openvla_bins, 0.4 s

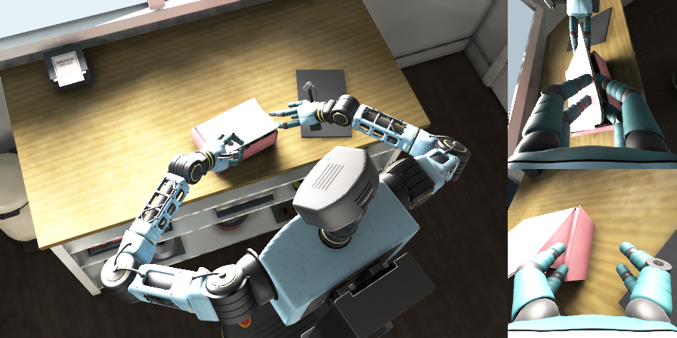R 93 -165 1765, -73 -1 68, 64 -36 68, 75, tips 19 -45 131, 19 45 131, -19 46 131, -19 -46 131. L -51 -64 1619, 53 -29 79, 20 96 22, 0, tips 19 7 130, 19 -7 130, -19 -7 131, -19 7 131. Base. Camera 1600, 5 -42 -91

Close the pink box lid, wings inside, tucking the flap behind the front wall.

128 128 128 128 128 128 171 128 128 128 128 128 128 128 128 128 128 128 128 122 110 116 99 144 119 0 128 128 128 128 128 128 128 128 128 128 128 128 128 128 128
